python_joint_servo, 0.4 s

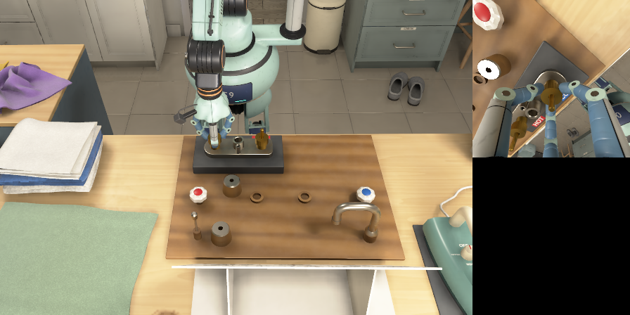R joints 4 17 116 1 39 169, 409 -28 949, -1 0 -100, -99 -12 1, 29, tips 0 -22 145, 19 12 145, -21 11 146. Torso joints 276. Base. Camera 1221 68 1738, -68 -3 -73, -2 100 -3
arm.servo_j([0.068, 0.296, 2.033, 0.016, 0.684, 2.945])
arm.gripper.move(0.029)
arm.move_thumb(0.000, -0.022, 0.145)
arm.move_index(0.019, 0.012, 0.145)
arm.move_middle(-0.021, 0.011, 0.146)
torso.move(0.276)
base.move(0.000, 0.000, 0.000)

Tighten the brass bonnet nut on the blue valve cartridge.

arm.servo_j([0.067, 0.297, 2.032, 0.013, 0.686, 2.946])
arm.gripper.move(0.036)
arm.move_thumb(0.000, -0.026, 0.145)
arm.move_index(0.024, 0.013, 0.146)
arm.move_middle(-0.024, 0.013, 0.146)
